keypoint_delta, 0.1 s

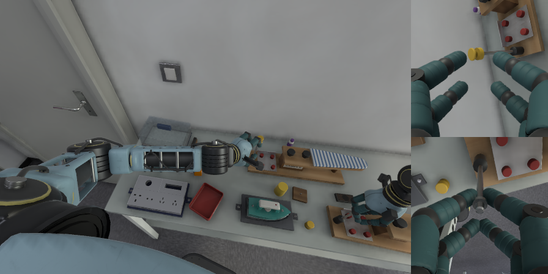R 494 608 159, -5 100 -8, 89 1 -46, 2, tips 18 -8 131, 19 10 131, -19 6 130, -19 -5 130. L 160 514 354, 62 57 54, -29 80 -52, 25, tips 19 21 131, 19 -21 131, -19 -21 131, -19 21 131. Base. Head 23 52. Camera 1569, 0 79 62, 100 0 0

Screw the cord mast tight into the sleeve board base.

R495501504504500511483499501t500512495i500484492m500487494r500513494 L500500500499504498502497503t500500500i500500500m500500500r500500500 B500500500
